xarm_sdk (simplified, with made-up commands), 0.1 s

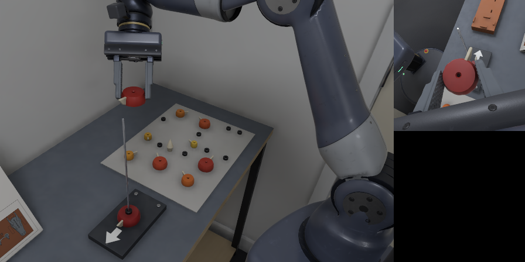R 458 261 313, -56 33 -76, 52 85 -2, 47. Base. Camera -69 516 661, 62 -51 -60, -58 -81 8
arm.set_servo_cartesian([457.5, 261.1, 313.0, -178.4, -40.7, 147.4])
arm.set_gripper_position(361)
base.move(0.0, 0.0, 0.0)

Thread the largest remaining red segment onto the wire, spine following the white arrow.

arm.set_servo_cartesian([442.0, 282.3, 330.4, -178.7, -41.0, 150.7])
arm.set_gripper_position(289)
